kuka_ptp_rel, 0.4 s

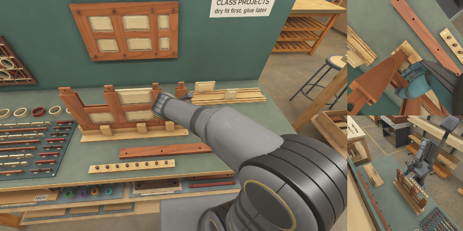R joints -13 -4 15 123 -40 30 -122, 491 131 1047, 98 -1 -19, -19 -2 -98, 28, tips 13 19 104, 21 60 105, 6 59 105. Torso joints 523. Base. Head -5 48. Camera 18 152 1494, 67 -6 -74, -9 -100 0

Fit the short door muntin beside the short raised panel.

PTP_REL {A1 -0.06, A2 -0.39, A3 0.30, A4 1.15, A5 -0.89, A6 -0.43, A7 1.35}
GRIP(32.9)
SET_thumb({thumb_x 0.0, thumb_y -2.8, thumb_z 0.1})
SET_index({index_x 0.1, index_y 2.9, index_z 0.0})
SET_middle({middle_x 0.0, middle_y 2.0, middle_z 0.1})
